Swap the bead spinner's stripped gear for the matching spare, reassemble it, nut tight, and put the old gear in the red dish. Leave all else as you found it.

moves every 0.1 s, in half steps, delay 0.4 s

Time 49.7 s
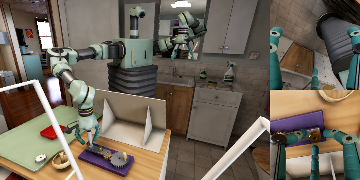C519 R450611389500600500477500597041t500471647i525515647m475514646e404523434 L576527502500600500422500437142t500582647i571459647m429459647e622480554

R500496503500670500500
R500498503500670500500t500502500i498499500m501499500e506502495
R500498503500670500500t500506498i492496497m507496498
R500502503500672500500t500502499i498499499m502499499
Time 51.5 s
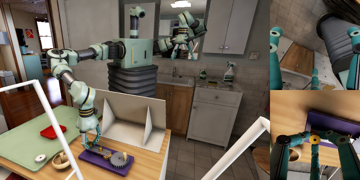C519 R450612389500600500580500440022t500481646i516509647m483510646e404525435 L576527502500600500422500437142t500582647i571459647m429459647e622480554

R500494503500350500500i490493495e506492495
R500494503498336499500i490492494m512493494
R500494503498332499500t500510495i488491493m514493493
R500496503498330499500t500512495i486490492m515492492
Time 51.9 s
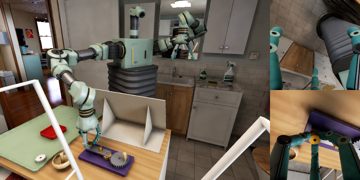C519 R450612389500600500593500465022t500481646i515510646m483510646e404525435 L576527502500600500422500437142t500582647i571459647m429459647e622480554

R500496503500328500500m516491492
R500494503499328502500
R500494503499328502500
R500494503500328500500e507490493
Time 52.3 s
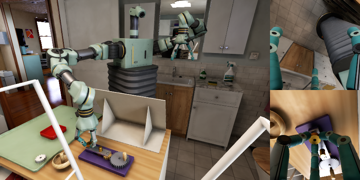C519 R450612389501600500588500548021t500481646i515509646m483510646e404524435 L576527502500600500422500437142t500582647i571459647m429459647e622480554

R500494503500330500500
R500494503500330500500
R500494503498330499500
R500494503500328500500
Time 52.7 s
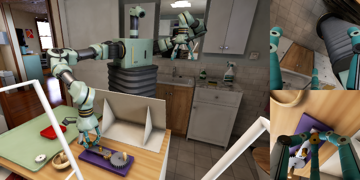C519 R450612389500600500517500599021t500481646i515509646m483509646e404523434 L576527502500600500422500437142t500582647i571459647m429459647e622480554

R502496504500328500500
R502496504500328500500
R502494504500328500500
R502494504500328500500e506492495
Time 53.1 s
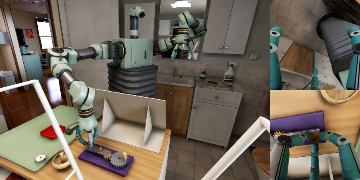C519 R450612389500600500433500575021t500481646i515509646m483509646e405522434 L576527502500600500422500437142t500582647i571459647m429459647e622480554

R500494503500330500500
R499494504500330500500
R499494504500330500500
R499494504500330500500
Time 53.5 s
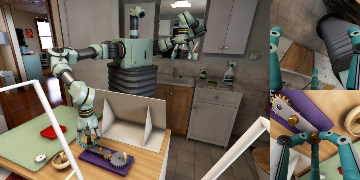C519 R450612389500600501400500494021t500481646i516509646m483510646e405522434 L576527502500600500422500437142t500582647i571459647m429459647e622480554

R500492503500328500500e506492495
R500492503500356500500e506490495
R500492503500404500500
R500494503500450500500
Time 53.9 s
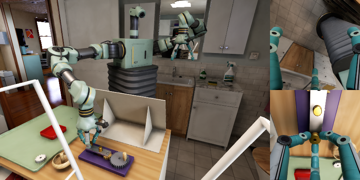C519 R450612389499600500442500418021t500481646i516509646m483510646e406521433 L576527502500600500422500437142t500582647i571459647m429459647e622480554

hold
Rt500508496i490493495m510494495
hold
hold
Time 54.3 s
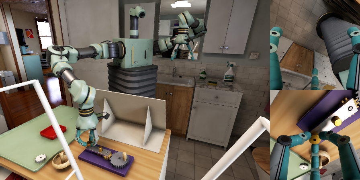C519 R450611389499600500501500400021t500481646i516509646m483510646e406520433 L576527502500600500422500437142t500582647i571459647m429459647e622480554

R499482504
R498470506498506499500
R484464516498528499500
R468466529500558500500
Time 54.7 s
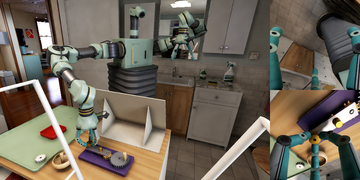C519 R450611389499600500504500400022t500481646i516509646m483510646e406520433 L576527502500600500422500437142t500582647i571459647m429459647e622480554

R449476542500590500500
R436486553500614500500
R429492560500628500500
R427498563500632500500t500510496i488492494m511492494
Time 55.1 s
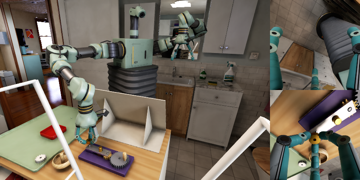C519 R448607390500600500493500400022t500481646i516509646m483510646e402519436 L577527502500600500422500437142t500582647i571459647m429459647e622480554

R429512560500626500500t500512495i486491492m513491493
R436532553500614500500t500513494i485491491m514490492
R457562538500580500500
R474584523502548501500i486491492
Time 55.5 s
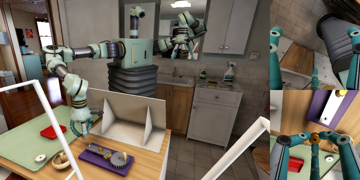C519 R438606398500600500436500423022t500481646i516509646m483510646e392521445 L576527502500600500422500437142t500582647i571459647m429459647e622480554

R490584510m515491492
R497572505500508500500t500508497i491494496m510495496
R499546504t500503499i497498499m503498499
Rt500499500i501500500m499500500
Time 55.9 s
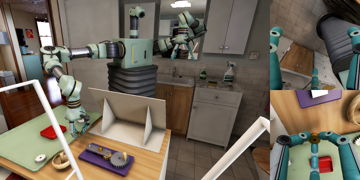C519 R430614405500600500407500463021t500481646i515509646m483509646e388522450 L576527502500600500422500437142t500582647i571459647m429459647e622480554

Rt500498500i501501500m498501500
Rt500497499i502501499m497501499
Rt500496499i503502499m497502499
R502496501t500495500i506503500m496503500
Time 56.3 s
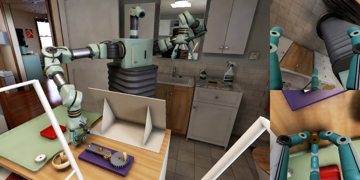C519 R430624405500600501406500466024t500480647i516509646m482510647e391523446 L577527501500600500422500437142t500582647i571459647m429459647e622480554

hold
Ri504502501
hold
Rm499501500
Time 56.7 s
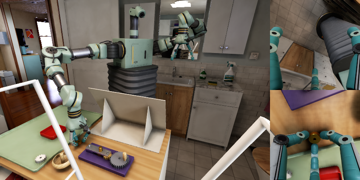C519 R430624405500600501406500466032t500475646i520511646m478512646e391523446 L576527502500600500422500437142t500582647i571459647m429459647e622480554

Rt500499500
hold
hold
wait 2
R499498502
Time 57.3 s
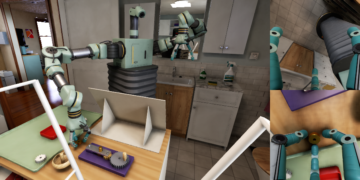C519 R430624405500600500406500466038t500472646i523513647m476514646e391523446 L576527502500600500422500437142t500582647i571459647m429459647e622480554

hold
hold
R500498503
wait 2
R500476503
R500450503
R506416499500506500500
R515396493500518500500t500495500i505503500m496503500
R543408474500550500500t500491500i508505500m492505500
R572436453500586500500
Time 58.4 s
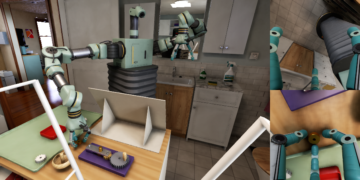C519 R430620404500600500406500466038t500472646i523513647m476514646e390523447 L576527502500600500422500437142t500582647i571459647m429459647e622480554

R596466433500614500500
R610484423500630500500
R611494421500632500500
R606496428500628500500
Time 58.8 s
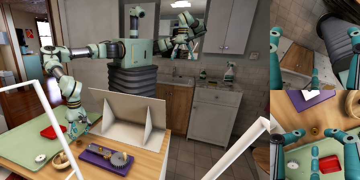C519 R434608401500600500401500485053t500465646i530517647m470517646e389521448 L576527502500600500422500437142t500582647i571459647m429459647e622480554

R589496442500608500500
R570494456500584500500
R543496474500552500500
R522496486498528499500
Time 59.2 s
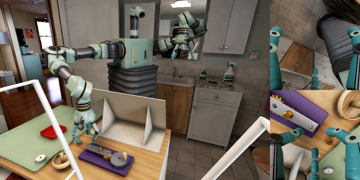C519 R451607389500600501414500551057t500463646i531518647m468518646e404521435 L577527501500600500422500437142t500582647i571459647m429459647e622480554

hold
hold
hold
hold
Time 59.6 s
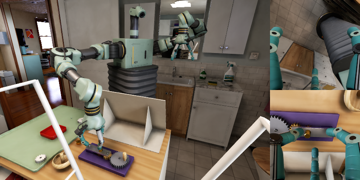C519 R459607383500600501438499578057t500463646i531518647m468518646e412522429 L576527502500600500422500437142t500582647i571459647m429459647e622480554

R500510503e513498492
R500524503
R500536503
R500542503499500502500
R500544503
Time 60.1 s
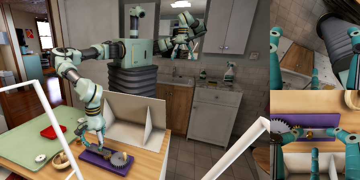C519 R460607382501600500439500579057t500463646i531518647m468518646e413522429 L576527502500600500422500437142t500582647i571459647m429459647e622480554

R499540504
R499528504
hold
R500502503
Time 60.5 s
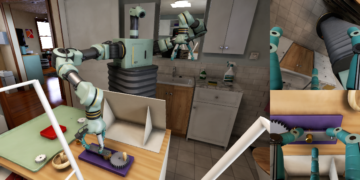C519 R460613382500600500439500579057t500463646i531518647m468518646e415524428 L576527502500600500422500437142t500582647i571459647m429459647e622480554

Rt500503500i496498500m503498500
Rt500504500i496497500m504498500
Rt500504500i496497500m504498500
Rt500504500i496497500m504498500
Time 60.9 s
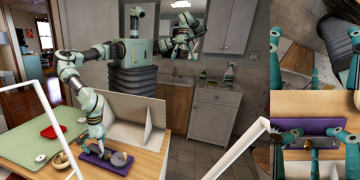C519 R460617382500600500439500579057t500463646i531518647m468518646e416525427 L576527502500600500422500437142t500582647i571459647m429459647e622480554

Rt500504500i495498500m504498500
Rt500504500i495498500m504498500
Rt500504500i495498500m504498500
Rt500504500i495497500m499500500
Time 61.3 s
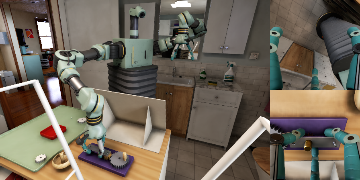C519 R460617382500600500439500579048t500468646i527515647m472516646e416525427 L576527502500600500422500437142t500582647i571459647m429459647e622480554

Rt500499500i495497500
Rt500501500i497499499m503498499
Rt500504499i494497497m509495498
hold
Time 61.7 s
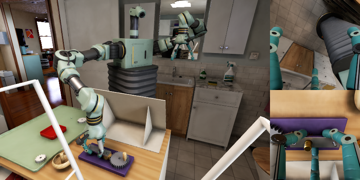C519 R460617382500600500439500579040t500472646i523513647m474515647e416525427 L576527502500600500422500437142t500582647i571459647m429459647e622480554

R500494503
R500480503
R500462503
R500448503
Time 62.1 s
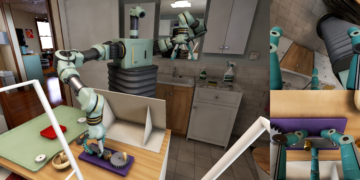C519 R460617382500600500439500579036t500474646i521510646m474515647e416525427 L576527502500600500422500437142t500582647i571459647m429459647e622480554

R500446503m507496497
R499458504i495500498
Rt500503499m508495497
hold
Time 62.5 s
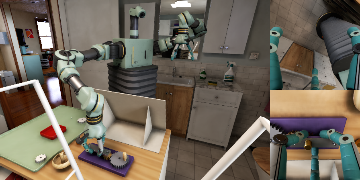C519 R460615382500600500439500579035t500475646i520509646m474515647e415524428 L576527502500600500422500437142t500582647i571459647m429459647e622480554

hold
hold
R486496512
R468496524
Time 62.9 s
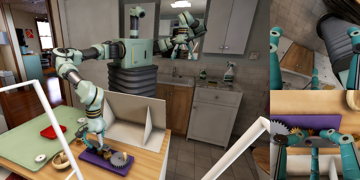C519 R460609382500600500439500579035t500475646i520509645m474515647e413522429 L576527502500600500422500437142t500582647i571459647m429459647e622480554

R441496542
R420496556
R403496566
R395496573
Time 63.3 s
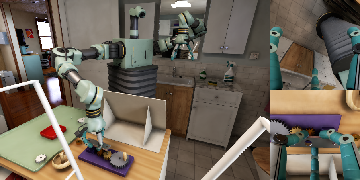C519 R458609383500600500439500579034t500475646i520509645m474514647e412522429 L577527502500600500422500437142t500582647i571459647m429459647e622480554

R395496573
R402496571
R418496558
R439496545
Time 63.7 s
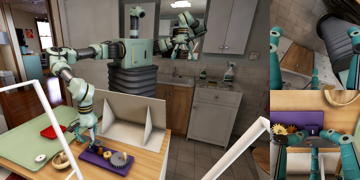C519 R445609392500600500439500579034t500475646i520509645m474514647e399522438 L576527502500600500422500437142t500582647i571459647m429459647e622480554

R463496528
R481496516
Ri495501499
hold
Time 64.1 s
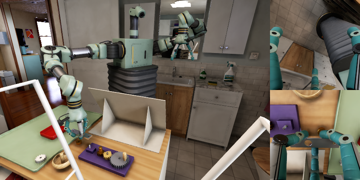C519 R432609401500600500439500579034t500475646i520509645m474514647e388521449 L576527502500600500422500437142t500582647i571459647m429459647e622480554

hold
hold
R499508504
R499522504
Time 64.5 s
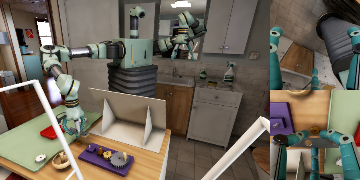C519 R429609403500600500439500579035t500475646i520509645m474514647e386521451 L577527502500600500422500437142t500582647i571459647m429459647e622480554

R499534504
R499540504
R500540503
R500540503
R500540503498498499500
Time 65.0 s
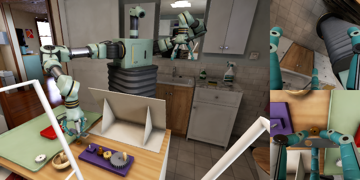C519 R429612403500600500439500579035t500475646i520509645m474514647e387521451 L576527502500600500422500437142t500582647i571459647m429459647e622480554

R500536503t500502499i496501499m506497498
R500526503t500501500i499500500m502499500
Rt500499500i501500500m499500500
Rt500497500i502501500m498501500
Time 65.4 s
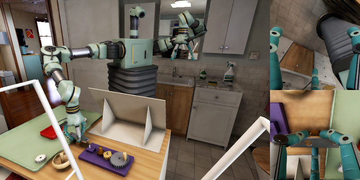C519 R429619403500600500439500579035t500475646i520509645m474514647e389522448 L576527502500600500422500437142t500582647i571459647m429459647e622480554

Rt500496500i503502500m498501500
Rt500495500i504503500m497502500
Rt500492500i509507500m494503499
Ri508507501m497502500
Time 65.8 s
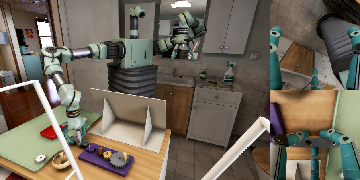C519 R429622403500600500438500579037t500474646i521509646m473516647e390522447 L576527502500600500422500437142t500582647i571459647m429459647e622480554

hold
Ri503503501
Rt500499500
hold
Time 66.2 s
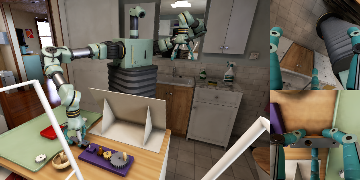C519 R429622403500600500438500579052t500466646i528515646m468518647e390522447 L576527502500600500422500437142t500582647i571459647m429459647e622480554

hold
R500476503
R500452503
R507420497500502500500
R518402491t500496501i504503500m497502500
R548416473500506500500t500487501i511507500m489506500
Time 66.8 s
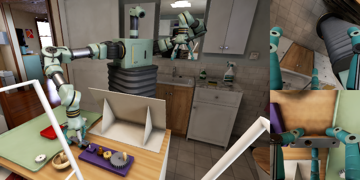C519 R429622403500600500438500579056t500464646i531518647m468518647e390522447 L576527502500600500422500437142t500582647i571459647m429459647e622480554

R578442452500508500500
R603472436500510500500
R617486426502512501500e600502406
R621494424500512500500e610500408
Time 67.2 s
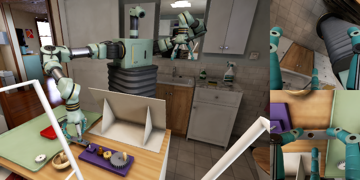C519 R431610402500600499439501579065t500459647i535520647m465520647e388521450 L576527502500600500422500437142t500582647i571459647m429459647e622480554

R621494424500514500500i501500500e619498413
R616494427498512499500
R608494432500512500500
R592494445498510499500
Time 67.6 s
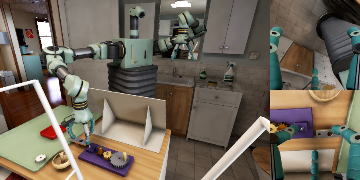C519 R448607391500600500444500583081t500451647i542524647m458524647e401522437 L577527501500600500422500437142t500582647i571459647m429459647e622480554

R571496457
R544496475497506500500
hold
hold
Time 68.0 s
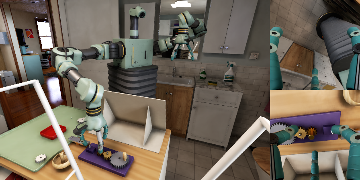C519 R464606379500600501449500586081t500451647i542524647m458524647e418522426 L576527502500600500422500437142t500582647i571459647m429459647e622480554

R502496501500500500500
hold
hold
hold
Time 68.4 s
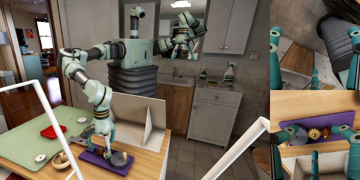C519 R470606376500600500452500587081t500451647i542524647m458524647e423522424 L576527502500600500422500437142t500582647i571459647m429459647e622480554

R502514504
R501530506
R501546506
R501550506
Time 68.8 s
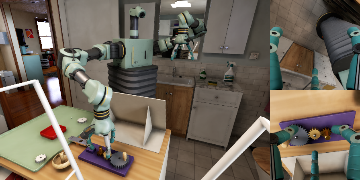C519 R470606376500600500451500587081t500451647i542524647m458524647e424522424 L576527502500600500422500437142t500582647i571459647m429459647e622480554

R500552503
R502546504
R499532504
R499518504
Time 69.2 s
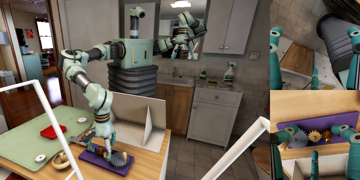C519 R470612376500600500451500587081t500451647i542524647m458524647e425525423 L576527502500600500422500437142t500582647i571459647m429459647e622480554

hold
Rt500504500i496498500m504498500
Rt500505500
Rt500505500i496498500m504498500
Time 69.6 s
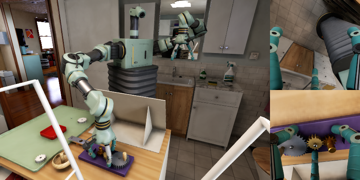C519 R470619376500600500451500587081t500451647i542524647m458524647e427528423 L576527502500600500422500437142t500582647i571459647m429459647e622480554

Rt500506500i496497500m505497500
Rt500506500i496497500
Rt500506500i495497500m500500499
Rt500506500i495498500
